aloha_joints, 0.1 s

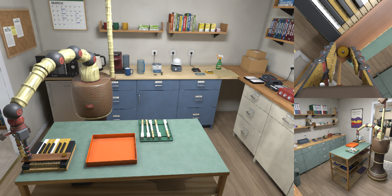R joints 18 66 13 41 1 60 -159, 810 -244 92, 0 1 -100, 63 78 0, 32. Torso joints 399. Base. Camera 1715 334 853, -90 10 -42, 10 99 2
[0.307, 1.146, 0.229, 0.716, 0.010, 1.049, -2.772, 0.24, 0.399, 0.000, 0.000, 0.000]

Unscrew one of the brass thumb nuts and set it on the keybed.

[0.305, 1.150, 0.224, 0.713, 0.001, 1.057, -2.242, 0.24, 0.399, 0.000, 0.000, 0.000]
